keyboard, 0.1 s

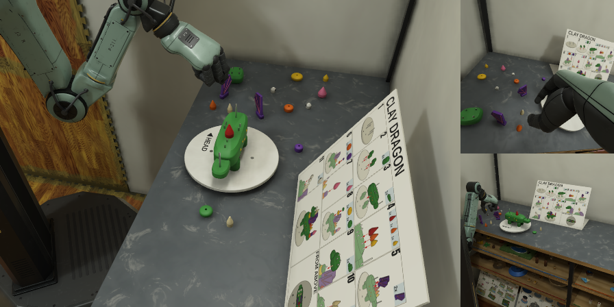R -48 589 895, 19 94 28, 82 0 -57, 17, tips 20 31 148, 20 81 150, 8 52 89, -13 48 80. Base. Camera 715, 0 69 72, 100 1 0

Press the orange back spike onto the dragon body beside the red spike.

> a2 f18 w9 x1
